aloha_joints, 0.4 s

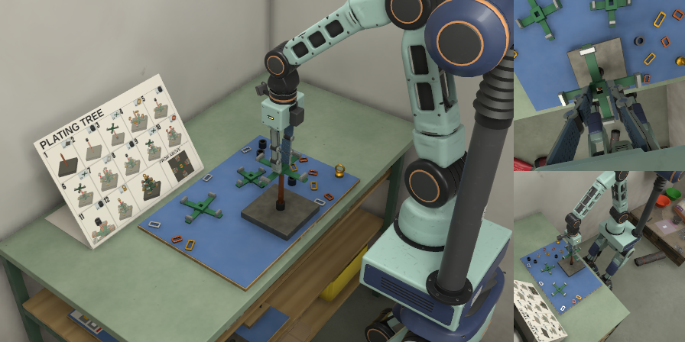R joints 10 13 11 119 -3 48 2, 425 0 188, 0 0 -100, 0 -100 0, 27. Torso joints 378. Base. Camera -315 1052 1156, 48 -62 -61, -79 -61 0
[0.172, 0.225, 0.187, 2.080, -0.050, 0.844, 0.043, 0.20, 0.378, 0.000, 0.000, 0.000]

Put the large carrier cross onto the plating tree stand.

[0.166, 0.272, 0.180, 2.109, -0.063, 0.769, 0.053, 0.15, 0.378, 0.000, 0.000, 0.000]
